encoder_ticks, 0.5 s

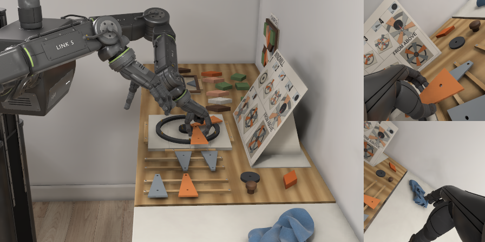R joints 150 71 -126 125 87 -74 52, 451 -279 320, 0 0 -100, 100 0 0, 81, tips 13 -10 103, 18 89 104, 3 90 105, -11 90 102, -24 88 86. L joints 96 32 -115 111 47 -73 105, 530 103 80, 1 -1 -100, -97 -24 -1, 30, tips 12 -17 104, 20 -61 105, 5 -58 105, -9 -35 48, -18 -34 44. Torso joints 691. Base. Camera 693 -1381 787, -13 90 -41, 99 15 1
3752,2860,609,3473,3041,1210,2640,81,13,-10,103,18,89,104,3,90,105,-11,90,102,-24,88,86,3138,2416,744,3307,2588,1214,3245,30,12,-17,104,20,-61,105,5,-58,105,-9,-35,48,-18,-34,44,691,0,0,2048

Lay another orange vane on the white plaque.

3750,2860,607,3474,3038,1213,2641,81,13,-10,103,18,89,104,3,90,105,-11,90,102,-24,88,86,3134,2616,675,3429,2483,1279,3204,15,14,-31,102,19,-53,104,6,-53,103,-9,-35,47,-18,-35,43,693,0,0,2048
